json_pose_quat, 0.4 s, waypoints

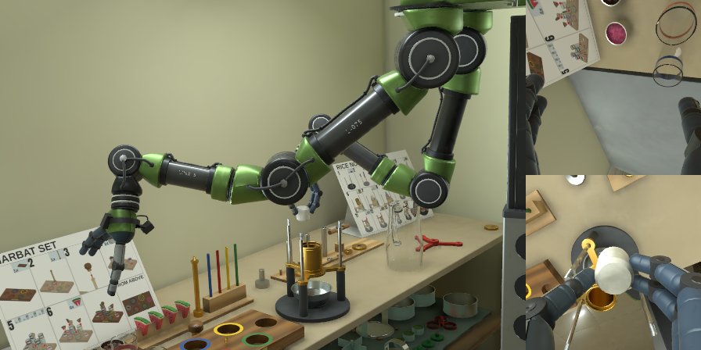R 513 -126 265, 0 -1 -100, -61 -79 1, 31, tips 0 -25 145, 12 24 146, -12 23 147. L 728 506 275, 47 14 -87, -80 49 -35, 126, tips 0 75 145, 12 -74 147, -12 -74 147. Base. Camera -213 1584 744, 44 -88 -20, -90 -43 -5
{"right": {"position": [0.513, -0.126, 0.265], "rotation": [0.004, 0.947, -0.321, 0.003], "gripper": 0.031, "thumb": [0.000, -0.025, 0.145], "index": [0.012, 0.024, 0.146], "middle": [-0.012, 0.023, 0.147]}, "left": {"position": [0.728, 0.506, 0.275], "rotation": [0.245, -0.501, 0.828, -0.063], "gripper": 0.126, "thumb": [0.000, 0.075, 0.145], "index": [0.012, -0.074, 0.147], "middle": [-0.012, -0.074, 0.147]}, "base": [0.000, 0.000, 0.000]}

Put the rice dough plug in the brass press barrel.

{"right": {"position": [0.462, -0.042, 0.251], "rotation": [0.001, 0.992, -0.127, 0.002], "gripper": 0.016, "thumb": [0.000, -0.021, 0.145], "index": [0.012, 0.021, 0.146], "middle": [-0.012, 0.020, 0.146]}}
